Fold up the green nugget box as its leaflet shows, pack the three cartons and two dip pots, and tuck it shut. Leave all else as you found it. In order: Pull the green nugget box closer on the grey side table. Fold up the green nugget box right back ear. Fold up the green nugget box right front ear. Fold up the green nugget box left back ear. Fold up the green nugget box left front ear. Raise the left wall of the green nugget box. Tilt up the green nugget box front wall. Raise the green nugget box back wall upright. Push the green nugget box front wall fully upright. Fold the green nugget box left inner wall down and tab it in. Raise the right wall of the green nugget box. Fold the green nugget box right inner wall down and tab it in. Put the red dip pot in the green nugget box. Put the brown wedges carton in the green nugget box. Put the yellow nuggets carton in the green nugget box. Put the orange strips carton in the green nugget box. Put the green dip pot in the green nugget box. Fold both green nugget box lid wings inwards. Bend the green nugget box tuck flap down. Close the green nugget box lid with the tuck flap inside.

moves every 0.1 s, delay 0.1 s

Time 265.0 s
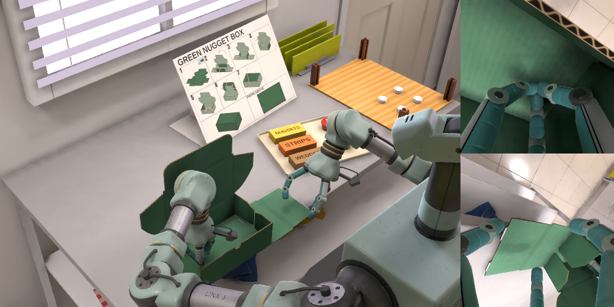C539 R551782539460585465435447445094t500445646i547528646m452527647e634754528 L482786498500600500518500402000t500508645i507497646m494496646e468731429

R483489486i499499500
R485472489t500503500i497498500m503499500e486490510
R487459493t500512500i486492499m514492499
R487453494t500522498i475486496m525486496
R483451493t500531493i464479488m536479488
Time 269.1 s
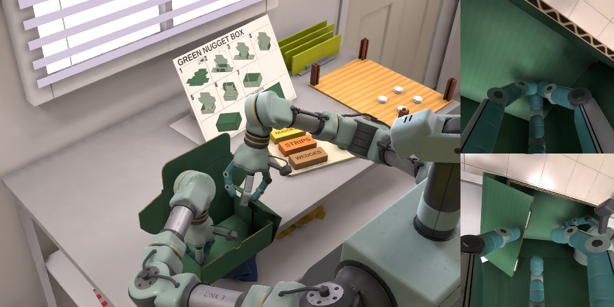C539 R515750524479595476410472466058t500458649i529517647m470517646e592722541 L482786498500600501518501402000t500508645i507497646m494495646e468731429

R547484541487523500500t500505498
R547488541487522500500
R547496540487522500500t500506499
R545507538487522500500e552511503
R542519535487523500500t500501500
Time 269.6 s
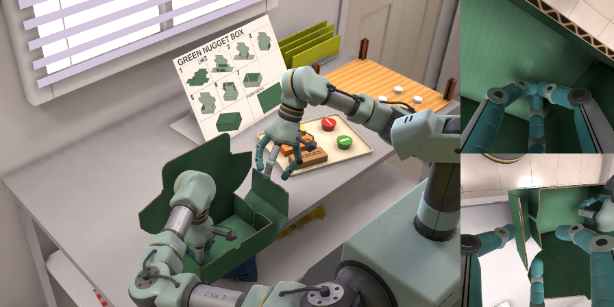C539 R533747539470590468405468500055t500464647i531518647m469517646e615721546 L482786498500600500518501402000t500508645i507497646m494495646e468731429

R534531528487522500500
R523542519487522500500 Lm504501499
R510546508488520500500
R498545498490517500500
R489537490493513501500
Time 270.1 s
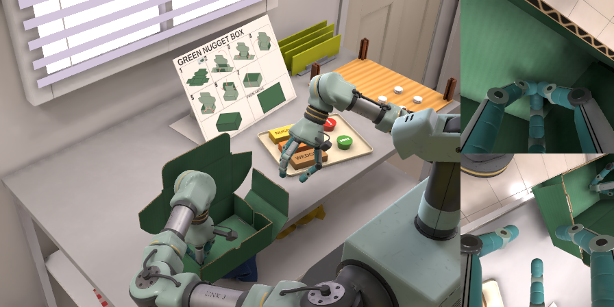C539 R541762546460584463410471532055t500464647i531518647m469517646e628731543 L482786498499600500518500402000t500508645i507497646m494496646e468731429

R483525484
R480511480498503501500
R478499479499501502500
R476493478499500502500i501501500m499501500e480507497
R475491478
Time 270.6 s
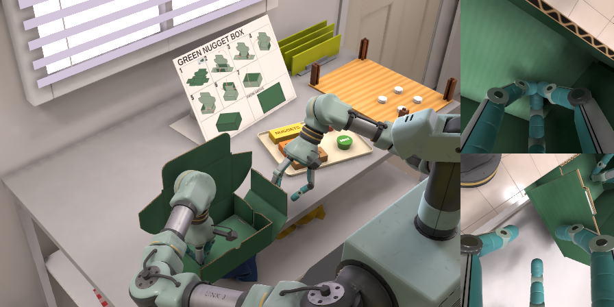C539 R534767540456581462413471539055t500464647i531518647m469518646e625737540 L482786498500600500518500402000t500508645i507497646m494496646e468731429

R475492477500500500500t500497500i503502500m498502500
R474494477502500498500i503502500m498501500
R475497477503500496500t500496500i505503500m496502500 Lt500498499
R475500477505500494500i505503500
R477505479507500491500i505502500m498501500
